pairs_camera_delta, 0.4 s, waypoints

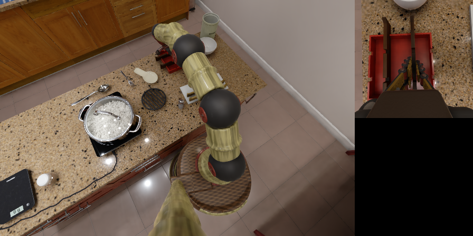R 0 -438 1033, 37 14 92, 47 82 -32, 10. Base. Camera 856, 0 -36 -93

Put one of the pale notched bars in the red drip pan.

position x=+0 y=+1 z=+2 rotation rx=+0.0 ry=-0.1 rz=+0.0 grip=+15 | base forward=+0 left=+0 turn_left=+0.0
